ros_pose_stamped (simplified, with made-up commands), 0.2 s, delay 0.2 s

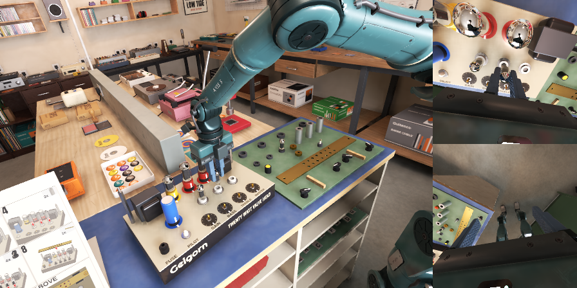R 480 -10 324, 0 0 -100, 0 -100 0, 110. L 38 681 117, 1 0 -100, 79 -62 1, 20. Base. Camera -475 520 542, 82 24 -52, 21 -97 -12
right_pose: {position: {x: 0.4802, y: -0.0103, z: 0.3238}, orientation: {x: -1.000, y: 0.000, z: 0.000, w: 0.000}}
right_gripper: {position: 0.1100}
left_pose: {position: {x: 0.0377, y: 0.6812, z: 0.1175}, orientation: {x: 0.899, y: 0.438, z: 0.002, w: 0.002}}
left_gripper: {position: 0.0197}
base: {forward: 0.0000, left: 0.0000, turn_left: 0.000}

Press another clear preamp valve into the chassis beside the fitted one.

right_pose: {position: {x: 0.4806, y: -0.0104, z: 0.3238}, orientation: {x: -1.000, y: 0.000, z: 0.000, w: 0.000}}
left_pose: {position: {x: 0.0356, y: 0.6830, z: 0.1142}, orientation: {x: 0.899, y: 0.438, z: 0.002, w: 0.000}}
left_gripper: {position: 0.0097}
base: {forward: -0.0001, left: -0.0001, turn_left: 0.000}
